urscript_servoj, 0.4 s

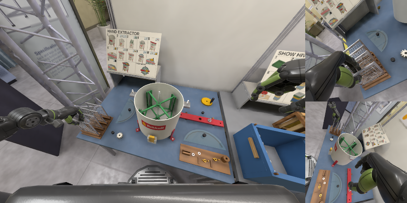R joints 98 94 -50 126 127 -91 -5, 263 -306 1191, 0 0 -100, 65 76 0, 30, tips 15 16 124, 15 78 125, 6 44 74, -10 40 66, -21 39 59. L joints 80 95 -104 114 75 -31 10, 387 418 876, 0 -1 -100, -97 26 0, 9, tips 15 -32 124, 23 -57 126, 6 -56 125, -10 -40 66, -21 -39 60. Torso joints 430. Base. Camera 97 0 1395, 64 0 -77, 0 -100 0
servoj([1.7086, 1.6450, -0.8690, 2.2009, 2.2120, -1.5822, -0.0926]) # right
rq_move(177) # right
set_thumb([0.015, 0.016, 0.124]) # right
set_index([0.015, 0.078, 0.125]) # right
set_middle([0.006, 0.044, 0.074]) # right
set_ring([-0.010, 0.040, 0.066]) # right
set_little([-0.021, 0.039, 0.059]) # right
servoj([1.4012, 1.6596, -1.8202, 1.9889, 1.3021, -0.5426, 0.1729]) # left
rq_move(230) # left
set_thumb([0.015, -0.032, 0.124]) # left
set_index([0.023, -0.057, 0.126]) # left
set_middle([0.006, -0.056, 0.125]) # left
set_ring([-0.010, -0.040, 0.066]) # left
set_little([-0.021, -0.039, 0.060]) # left
set_torso([0.430])
set_base([0.000, 0.000, 0.0000])

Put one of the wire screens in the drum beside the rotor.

rq_move(176) # right
set_thumb([0.015, 0.015, 0.124]) # right
servoj([1.4015, 1.6605, -1.8196, 1.9900, 1.3012, -0.5430, 0.1737]) # left
rq_move(255) # left
set_thumb([0.015, -0.039, 0.125]) # left
set_index([0.023, -0.050, 0.126]) # left
set_middle([0.006, -0.051, 0.125]) # left
set_ring([-0.010, -0.040, 0.067]) # left
set_base([0.000, 0.000, -0.0003])
